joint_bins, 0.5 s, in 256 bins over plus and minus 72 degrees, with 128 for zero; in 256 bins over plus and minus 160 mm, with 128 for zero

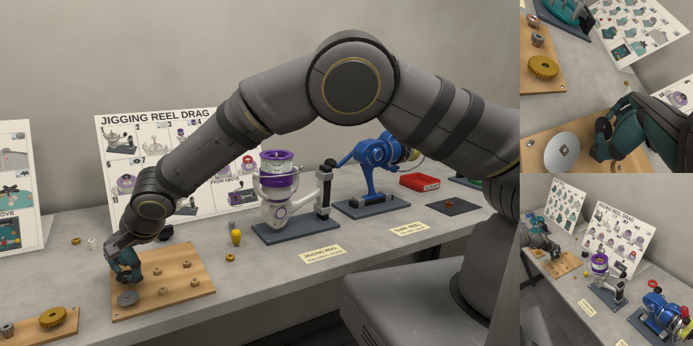R joints -72 55 -12 75 -21 18 46, 348 524 17, 0 0 -100, 76 65 0, 17, tips 14 18 91, 14 58 92, 5 37 57. Torso joints 528. Base. Camera -198 400 390, 92 -22 -33, -23 -97 -1

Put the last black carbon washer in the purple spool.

136 102 131 151 128 129 119 45 128 128 128 128 128 128 128 128 128 128 128 128 128
